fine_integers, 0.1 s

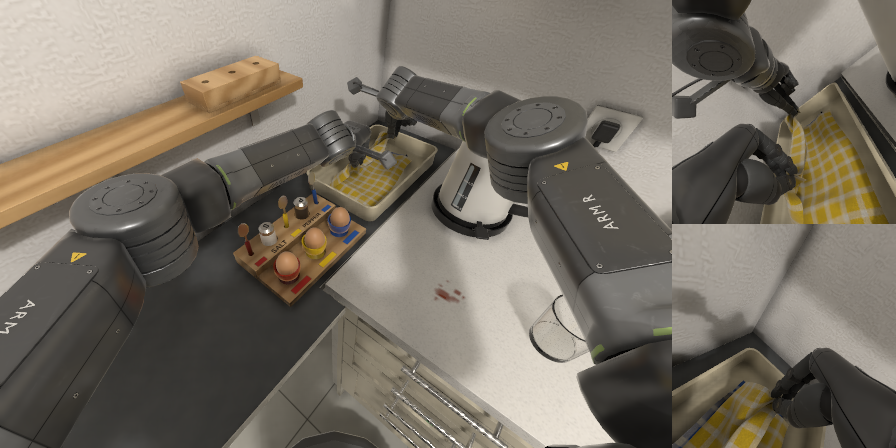R 764 -311 98, 22 -4 -98, 80 -57 20, 0, tips 15 41 125, 23 52 126, 7 49 125, -10 43 56, -22 42 51. L 658 -184 100, 34 -9 -93, -75 57 -33, 0, tips 15 -41 125, 24 -51 126, 6 -51 125, -10 -43 56, -22 -41 51. Base. Head -11 46. Camera 82 -18 521, 67 -14 -73, -20 -98 0
76405,-31083,9804,26568,13873,2644,0,1524,4128,12456,2334,5195,12593,653,4932,12543,-1003,4314,5594,-2175,4168,5092,65776,-18449,9973,-12999,25364,-3474,0,1518,-4061,12466,2397,-5096,12560,579,-5138,12517,-1019,-4336,5594,-2183,-4143,5071,0,0,0,-1994,8010

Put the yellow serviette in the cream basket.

75518,-31700,8789,26817,13657,1886,29,1778,6318,11559,2045,3995,12093,460,3926,11958,-995,4273,5586,-2108,4084,5168,64694,-19183,9065,-12918,25906,-3530,0,1694,-6292,11518,2093,-4065,12130,524,-4206,12037,-1067,-4305,5560,-2119,-4096,5138,-6,3,1,-2005,8030
